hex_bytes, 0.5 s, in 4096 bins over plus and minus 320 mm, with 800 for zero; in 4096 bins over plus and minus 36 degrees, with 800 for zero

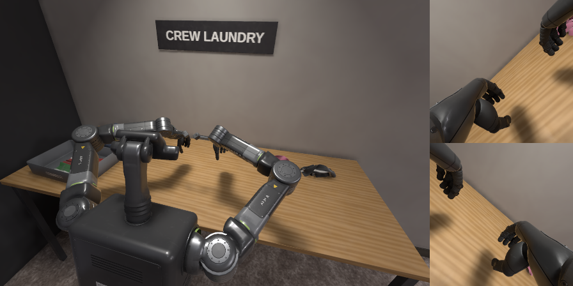R 29 560 855, 2 99 14, 15 -14 98, 39, tips 15 20 124, 21 74 125, 4 74 126, -13 74 122, -28 76 110. L -155 560 910, 6 99 13, -41 14 -90, 39, tips 14 -20 125, 21 -74 126, 4 -74 125, -13 -74 122, -28 -76 109. Base. Camera 733, 1 50 87, 100 -2 0

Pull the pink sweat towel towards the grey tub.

7FC80080080080080098B8008008008008008008008008008008008008008008008047FF8008008008009788008008008008008008008008008008008008008008008B642480C
